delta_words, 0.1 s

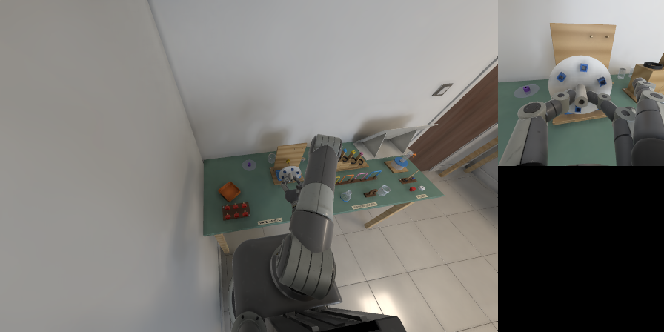R 261 856 569, 1 14 99, 100 4 -2, 14, tips 0 -20 175, 30 99 175, 0 18 177, -30 99 175. Base. Camera 998, 0 79 62, 100 0 0

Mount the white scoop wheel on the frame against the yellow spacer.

R right 28 down 17 near 5 tipaway 6 ccw 6 tipright 5 close 14t500524489i500500500m500463480r500500500 B500500500
